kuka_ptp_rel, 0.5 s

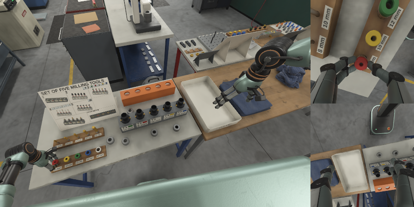R joints -17 117 123 -77 61 123, 394 -394 421, 0 0 -100, 0 100 0, 126, tips 0 -75 146, 12 74 147, -12 74 147. L joints 1 39 60 42 -68 9, 367 551 48, 0 0 -100, -88 -48 0, 23, tips 0 19 144, 12 -21 146, -12 -20 146. Torso joints 924. Base. Camera 124 -11 875, 56 -9 -82, -16 -99 0

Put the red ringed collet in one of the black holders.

R: PTP_REL {A1 -0.18, A2 0.22, A3 -0.15, A4 0.20, A5 -0.21, A6 -0.16}
L: PTP_REL {A1 -2.83, A2 2.85, A3 14.59, A4 0.40, A5 -8.72, A6 7.75}
L: GRIP(7.6)
L: SET_thumb({thumb_x 0.0, thumb_y 4.1, thumb_z 3.0})
L: SET_index({index_x 0.0, index_y -1.8, index_z 1.2})
L: SET_middle({middle_x 0.0, middle_y -1.7, middle_z 1.2})
